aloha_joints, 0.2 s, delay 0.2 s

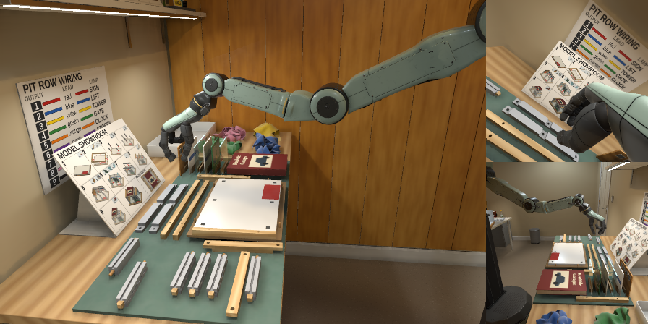R joints 0 55 48 10 -64 -14, 903 46 199, 6 2 -100, 97 22 6, 20, tips 19 37 149, 30 75 150, 8 76 150, -13 48 80. Torso joints 728. Base. Camera 313 970 581, 34 -87 -36, -93 -36 -3
[0.006, 0.956, 0.846, 0.170, -1.118, -0.251, 0.17, 0.019, 0.037, 0.149, 0.030, 0.075, 0.150, 0.008, 0.076, 0.150, -0.013, 0.048, 0.080, 0.728, 0.000, 0.000, 0.000]

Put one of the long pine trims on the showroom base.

[0.006, 0.961, 0.848, 0.169, -1.125, -0.250, 0.17, 0.019, 0.037, 0.148, 0.030, 0.076, 0.150, 0.008, 0.076, 0.149, -0.013, 0.048, 0.080, 0.703, 0.000, 0.000, 0.000]
